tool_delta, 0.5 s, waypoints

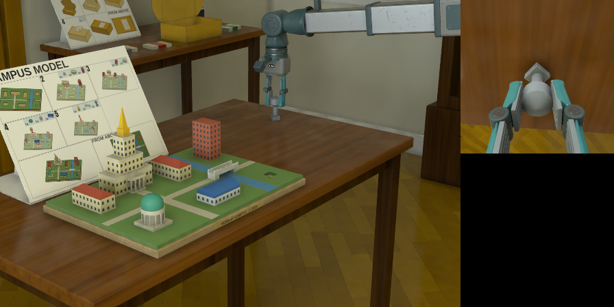R 130 590 2144, 0 100 -1, -85 0 53, 28. Base. Camera 646, 0 33 94, 100 0 0

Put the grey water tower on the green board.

R502499486500500500491 B500500500
